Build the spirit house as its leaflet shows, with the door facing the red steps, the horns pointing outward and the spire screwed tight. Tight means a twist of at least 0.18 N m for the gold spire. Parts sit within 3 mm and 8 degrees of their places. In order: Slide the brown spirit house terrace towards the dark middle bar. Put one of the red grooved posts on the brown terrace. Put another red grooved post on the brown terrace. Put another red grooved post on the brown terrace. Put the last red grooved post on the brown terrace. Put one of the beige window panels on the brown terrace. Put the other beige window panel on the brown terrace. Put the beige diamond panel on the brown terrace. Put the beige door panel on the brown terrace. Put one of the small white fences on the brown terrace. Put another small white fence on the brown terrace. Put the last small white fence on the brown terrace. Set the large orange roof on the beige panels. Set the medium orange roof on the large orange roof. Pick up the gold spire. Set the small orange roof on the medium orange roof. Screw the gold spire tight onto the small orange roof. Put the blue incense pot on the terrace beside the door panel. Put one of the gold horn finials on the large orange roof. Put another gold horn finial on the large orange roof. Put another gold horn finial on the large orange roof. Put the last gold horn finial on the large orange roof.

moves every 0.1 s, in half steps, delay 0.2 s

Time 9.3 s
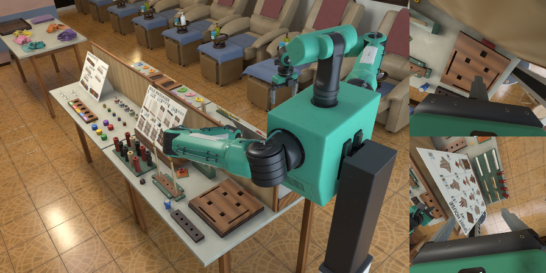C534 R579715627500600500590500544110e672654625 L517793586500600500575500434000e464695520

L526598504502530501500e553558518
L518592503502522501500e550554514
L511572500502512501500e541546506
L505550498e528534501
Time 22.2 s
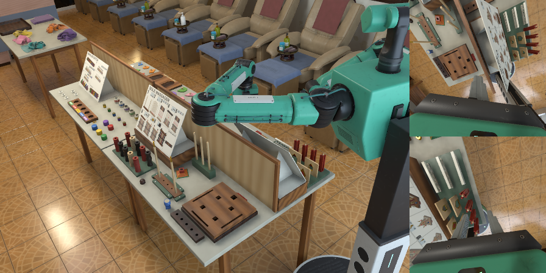C534 R621783667501600500584499554044e700682666 L531715604500600500600500505000e490658520

R472566500502494502500
R492548500
R502524502
R504506500500500500500
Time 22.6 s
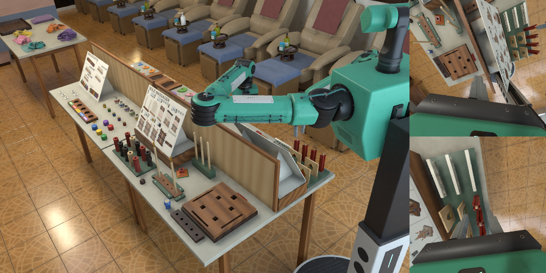C534 R612798667500600500581500559044e690693663 L531715604500600500600500505000e490658520

hold
hold
hold
hold
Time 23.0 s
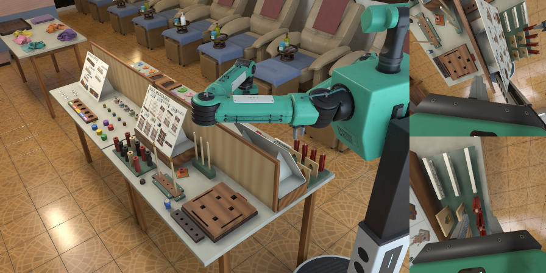C534 R612800668500600500581500559044e690694662 L531715604500600500600500505000e490658520

R504498500
R508498500
hold
hold
hold
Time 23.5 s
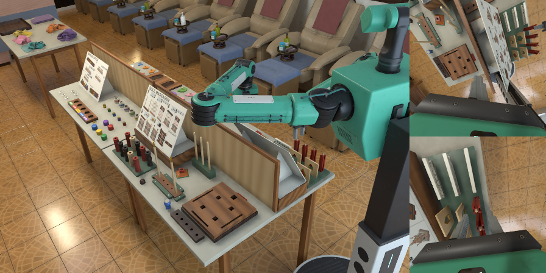C534 R612800668500600500581500559044e690693662 L531715604500600500600500505000e490658520

R498510500500498500500
R494522502500496500500
R494534500
R498538500
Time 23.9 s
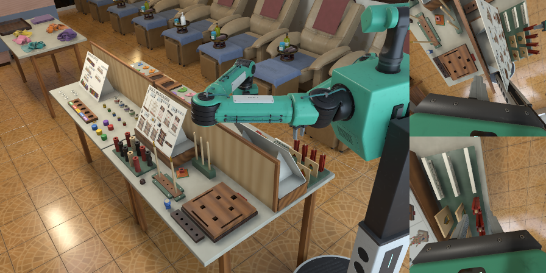C534 R611802668500600500580500560044e689695662 L531715604500600500600500505000e490658520

R502544498
R502542500500500502500
R504538498
R504528500
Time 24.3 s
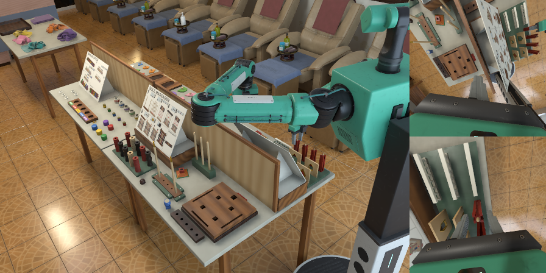C534 R611813668500600499580500560044e686702659 L531715604500600500600500505000e490658520

R502514498
hold
R502498498
R504498498500500500469
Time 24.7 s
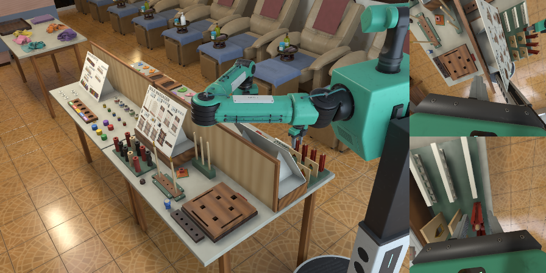C534 R611816668500600499580501560044e685705658 L531715604500600500600500505000e490658520

hold
hold
R502498500
hold
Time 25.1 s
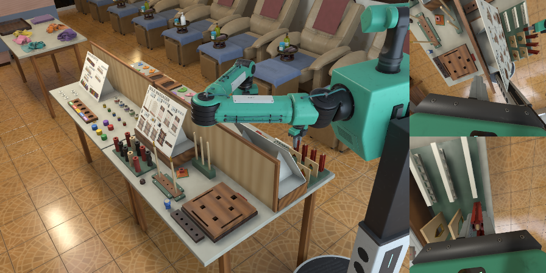C534 R611816668500600499580500560022e685705658 L531715604500600500600500505000e490658520

hold
hold
R502474498 L520510508500498500540
R502446498 L536526518500494500540
R506418500e516442524 L556544530500490500540
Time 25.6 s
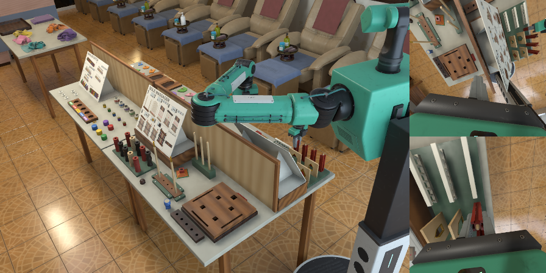C534 R611815668500600499580500560022e686704658 L531715604500600500600500506000e490658521

R514402498 L570554537500486500521
R524392500500504500500 L576560541500486500500
R534392498500508500500 L576560541500486500500e515506600
R546396496498508500500 L578560541502486502500e523508606
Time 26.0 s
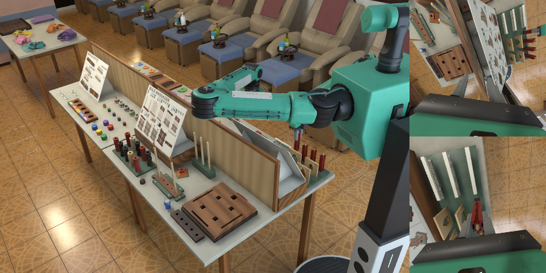C534 R613795668500600500580500559022e692689664 L545727612500600499599500515043e491658538

R556400496498508500500 L578560541502486502500
R566408495500512498500 L576560541500486500500
R574414495500516498500 L576560541500486498500
R582424495500516500500 L576560541502486500500
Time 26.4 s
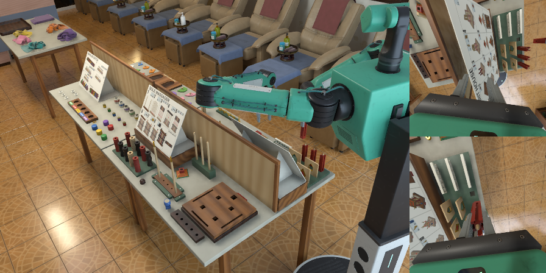C534 R622776668499600500584501555022e707675667 L559739621499600499597501524043e497662560

R590428495500516500500 L576560541502486500500e549530594
R594430495498518500500e590452485 L576560541502486500500
R594432495498518500500 L576560541502486500500
R590432495500518498500 L576562541500486500500
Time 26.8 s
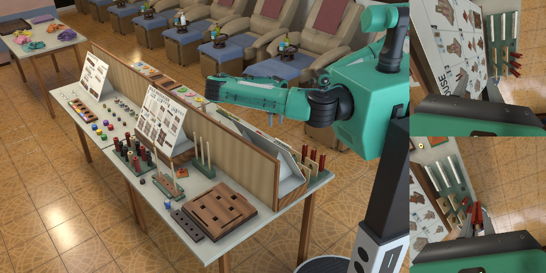C534 R642758667499600500590501543022e727664666 L577754631499600499594501535043e506668579

R590432493500516498500 L574562541500486500500
R590430495500518500500 L572560541502486500500
R590430493498518500500 L572560539502486500500
R590432493498518498500e588474449 L574562539502486500500e572548553
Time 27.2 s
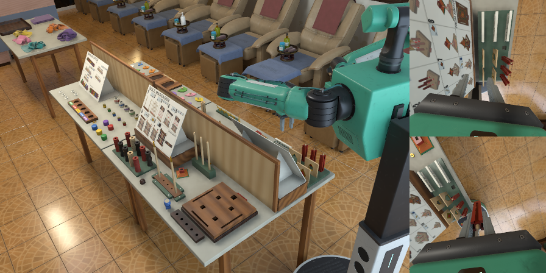C534 R661744667499600500595501531022e748656658 L593768641499600499589501545043e520679594

R590432493500516498500e584478445 L572562541502486500500e576546551
R590432495500516498500e585486437 L570562541502486500500e582550545
R588432493500518498500e581496433 L570564539502488498500e580554535
R586432493500518498500e575500433 L562568535502488498500e576556527
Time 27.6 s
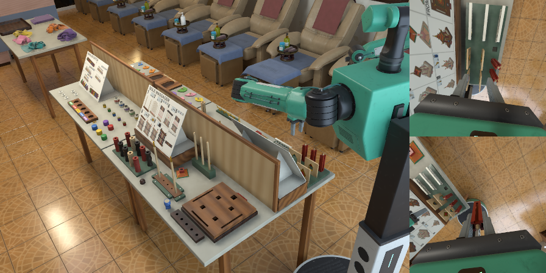C534 R677732666499600500598501521022e768652645 L607780649499600499585501553043e536690605

R582434493500516500500e567506433 L546572528502490500500e568556517
R564448493498512500500 L526564516e550546508
R544464496498508498500 L508546504e530532502
R520480498500506498500 L498524500
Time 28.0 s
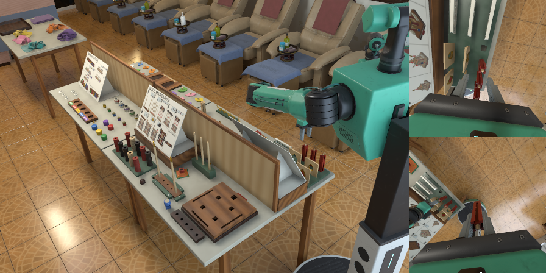C534 R697717666499600500600501508022e783653631 L620796656500600499580501560043e550700609

hold
hold
L498498498500500500500
hold
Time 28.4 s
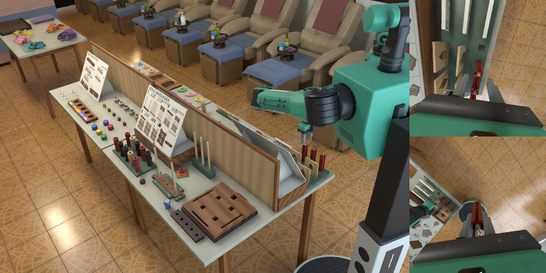C534 R699715666500600500600500506022e785654629 L620800656500600500580500560043e551702609

L500498496
hold
R496498496 L496498496
R494498494
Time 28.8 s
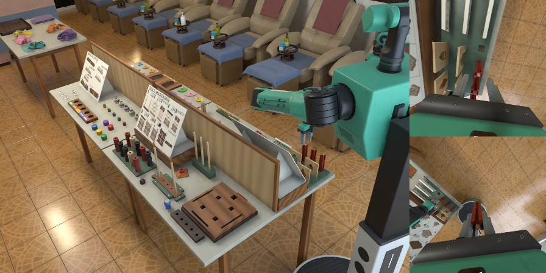C534 R700715666500600500600500505022e785654629 L621799656500600499580501560043e552702609

hold
hold
hold
R498496496 L500514502
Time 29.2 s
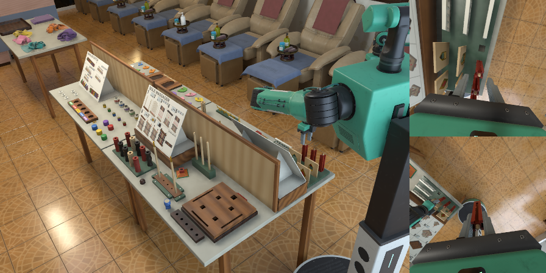C534 R699715666500600500600500505022e785654629 L620800656500600499580501560043e551702609

L502534504502502498500
L502548502
L500552498
L498548498
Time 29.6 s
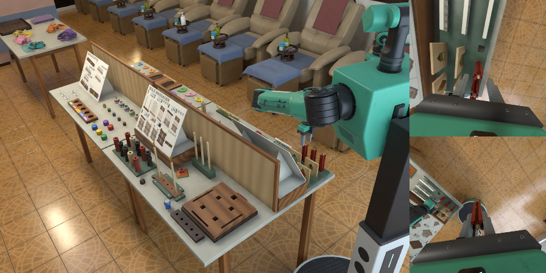C534 R699715665500600500600500505022e785654629 L621804657500600500581500559043e554707608

L498542496e522522498
L500522496
L500506498
hold
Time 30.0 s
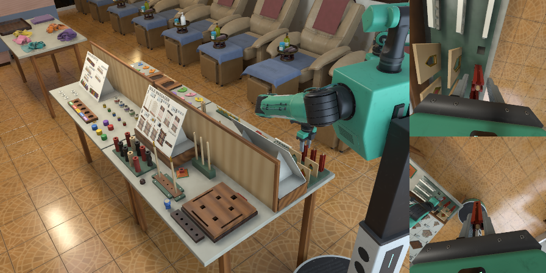C534 R699715665500600500600500505022e785654629 L620814657500600500581500559043e557711607

L498498496500500500469
hold
hold
L500498498
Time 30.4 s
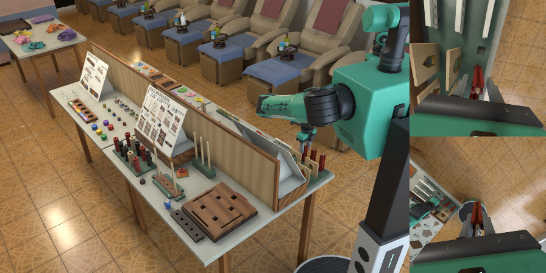C534 R699715665500600500600500505022e785654629 L621815657501600500581500559023e557711607

hold
hold
hold
L498472498
L498444498
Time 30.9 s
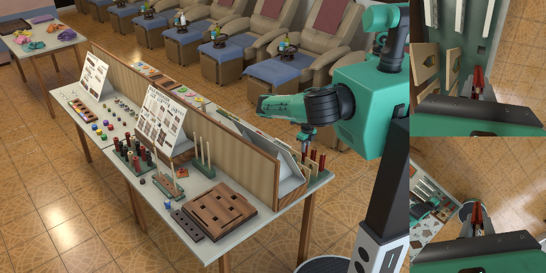C534 R699715665500600500600500505022e785654629 L621815657500600500581500559022e557711607

L494416496
L488398490e460440510
L478390484500504500500e450432504
L466394478500508500500e444432496
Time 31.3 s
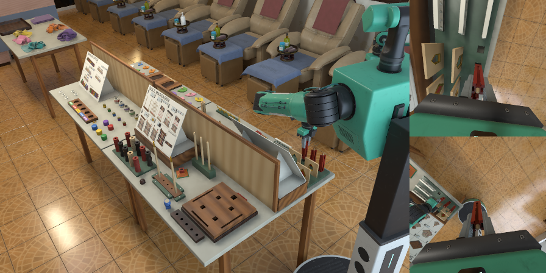C534 R699715666500600500600500505022e785654629 L620802657500600500581499559022e550702609

L454400470498508500500e438436487
L444404464498508500500e432440477
L438412461498512500500e428442467
L432418457500514500500e426442459
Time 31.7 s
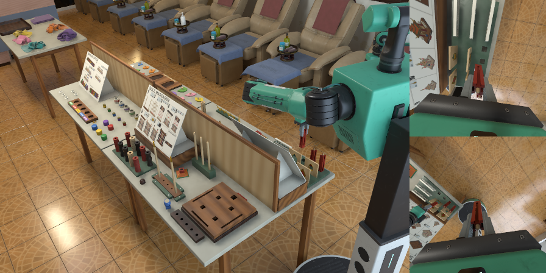C534 R699715666500600500600500505022e785654629 L612780652500600501584499555022e536688606

L428420455500514500500e428442453
L426422453498512500500
L426422455498512500500
L426424453498514500500
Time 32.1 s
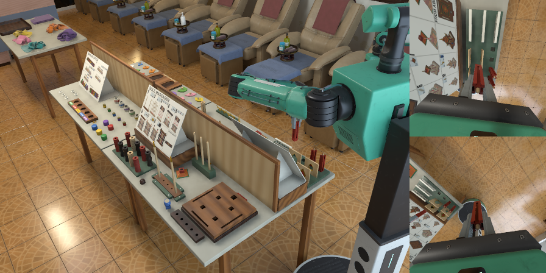C534 R699715665500600500600500505022e785654629 L598763644501600501589499546022e520675595

L426424453498514500500
Re498498504 L426424453500514500500e445452426
L426424455500512500500e449450422
L426424455498512502500
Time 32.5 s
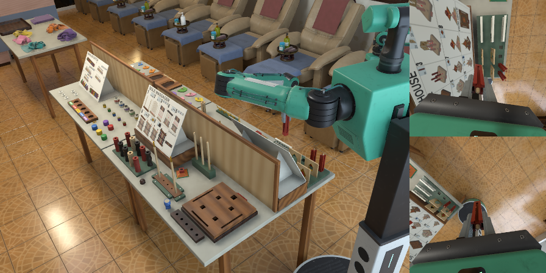C534 R699715665500600500600500505022e785654629 L583747634501600500593499538022e507666580

L426424453498514502500
L426426453500514500500
L420432451500514500500
L416440447498514500500
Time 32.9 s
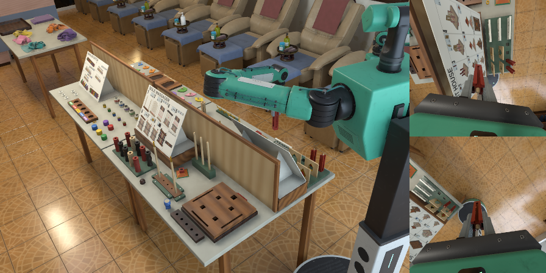C534 R699715665500600500600500505022e785654629 L567731625500600500596500528022e497658561

L412454445498516500500
L408464443500516500500e481498392
L406472441500516502500
L412478443500516502500
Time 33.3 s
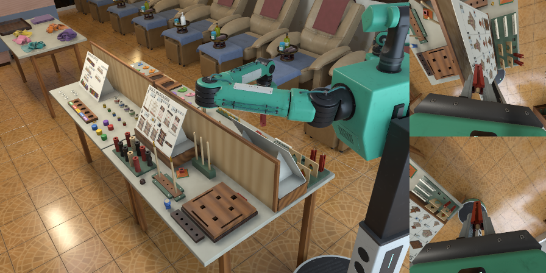C534 R699715665500600500600500505022e785654629 L547718613501600500599499516022e491656537

L428486455498514500500
L450490468498510500500
R502500500 L476494486
L494498496
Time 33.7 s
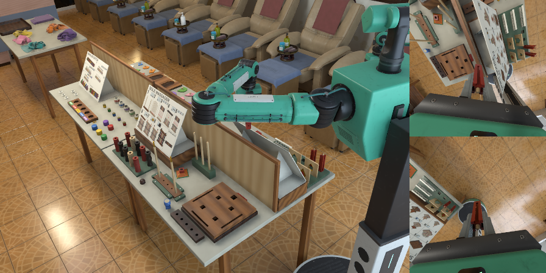C534 R698715665500600500600500505022e785654629 L532715604501600500600499507022e490660519

hold
L502498498
hold
hold
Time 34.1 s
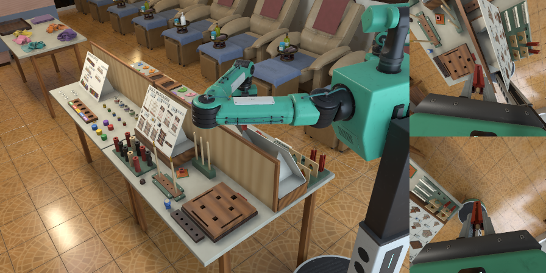C534 R699715666500600500600500505022e785654629 L530715603500600500600500506022e490660518

hold
L502498498
hold
hold
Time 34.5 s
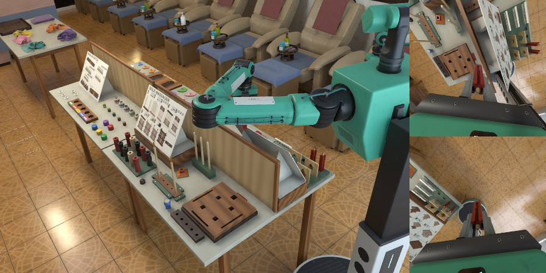C534 R699715665500600500600500505022e785654629 L530715603500600500600500506022e490660518

hold
hold
E509501
E532504
E561508
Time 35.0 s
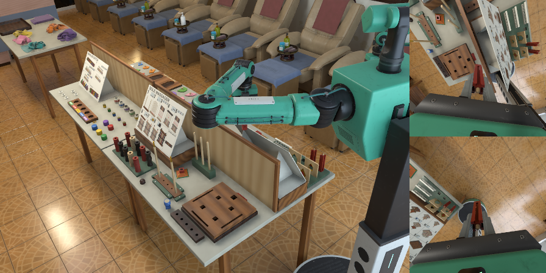C534 R699715665500600500600500505022e785654629 L530715603500600500600500506022e490660518

E580510
E579510
E555507
hold
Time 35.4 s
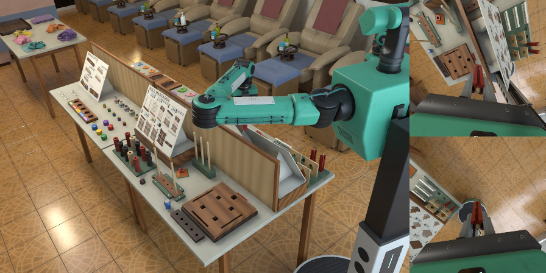C534 R699715665500600500600500505022e785654629 L530715603500600500600500506022e490660518

hold
hold
hold
hold
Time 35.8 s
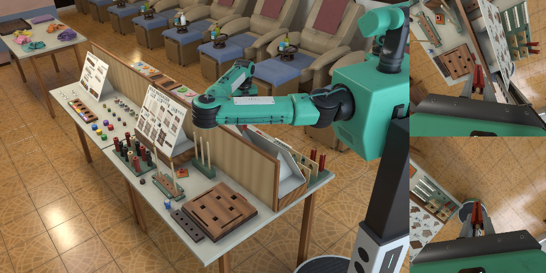C534 R699715665500600500600500505022e785654629 L530715603500600500600500506022e490660518

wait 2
B500505506
B500516517
B499528530
B498539541
B497549552
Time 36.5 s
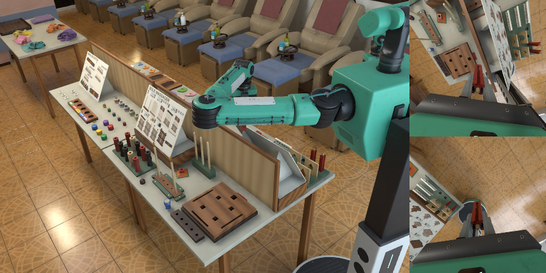C534 R692715666499600500600501509022e774654633 L526714598499600499600501509022e485660508

B497557561
B496563568
B495566571
B495566572
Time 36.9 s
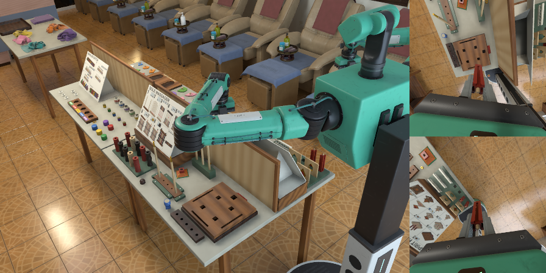C534 R648715660500600500597500525022e733654642 L495715566501600500597499525022e471660468

B495564570
B496561566
B496555559
B497546551
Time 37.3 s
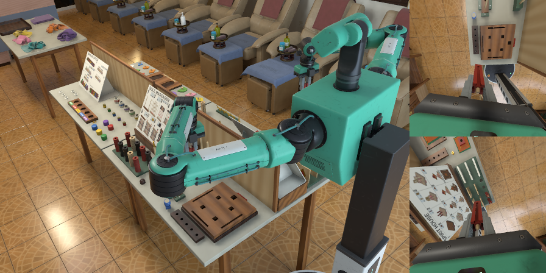C534 R596715643500600500590500544022e685654643 L466715519501600500590499545022e462660420

B498536540
B500525527
B500512513
hold
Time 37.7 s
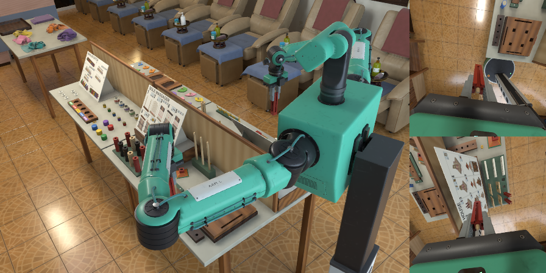C534 R564714625500600501583500556022e656654639 L452715484501600501582499557022e462660391

hold
hold
hold
hold
